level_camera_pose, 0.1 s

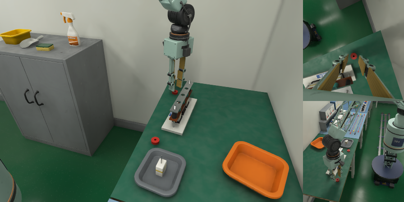R 125 484 872, 0 100 0, 75 0 66, 46. Base. Camera 543, 0 56 83, 100 0 0
R531621468500600500575500566046 B500500500

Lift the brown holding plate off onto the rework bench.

R531609465500600500588500547046
